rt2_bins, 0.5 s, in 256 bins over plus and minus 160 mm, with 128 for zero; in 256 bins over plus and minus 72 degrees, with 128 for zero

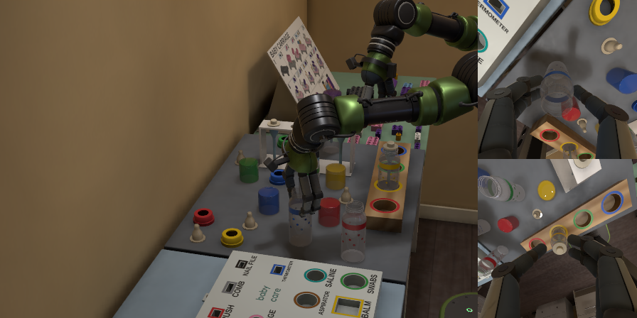R 437 154 210, -2 1 -100, -41 -91 0, 32, tips 0 -25 145, 12 24 147, -12 24 146. L 559 412 103, 0 0 -100, 67 -74 0, 43, tips 0 31 145, 12 -30 146, -12 -29 146. Base. Camera 280 1614 831, 29 -85 -45, -95 -30 -5

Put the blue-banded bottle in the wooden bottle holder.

0 216 93 122 127 127 107 190 128 128 128 128 128 128 128 128 128 106 66 182 127 128 127 199 128 128 128 128 129 128 128 129 128 128 128 128
